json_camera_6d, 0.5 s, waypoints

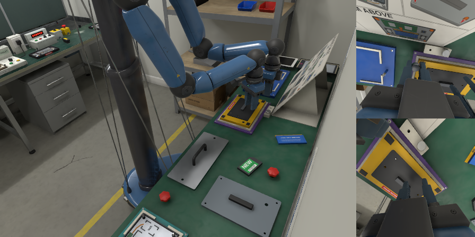R 328 -63 1118, 9 78 61, 41 53 -74, 32. L 431 -128 1187, 9 78 61, -55 55 -62, 20. Base. Camera 1537, -9 -79 -61
{"right": {"position": [0.328, -0.063, 1.118], "rotation": [0.906, -0.321, 0.275, 0.412, 0.532, -0.739], "gripper": 0.032}, "left": {"position": [0.431, -0.128, 1.187], "rotation": [0.828, 0.284, -0.483, -0.553, 0.553, -0.624], "gripper": 0.020}, "base": [0.000, 0.000, 0.000]}

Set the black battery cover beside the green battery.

{"right": {"position": [0.283, -0.050, 1.123], "rotation": [0.558, -0.547, 0.624, 0.825, 0.288, -0.486], "gripper": 0.032}, "left": {"position": [0.439, -0.078, 1.161], "rotation": [0.828, 0.282, -0.484, -0.553, 0.551, -0.625], "gripper": 0.010}, "base": [0.000, 0.000, 0.000]}
